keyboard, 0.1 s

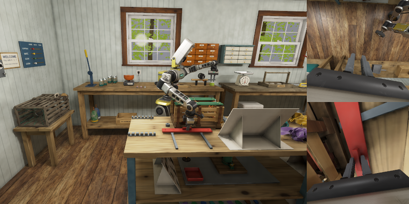R 266 543 1163, -1 94 34, 2 34 -94, 19. L 715 312 2001, 0 100 0, -99 0 15, 19. Base. Camera 1403, 0 28 96, 100 -1 0

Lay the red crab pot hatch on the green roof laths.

R> r10 x19
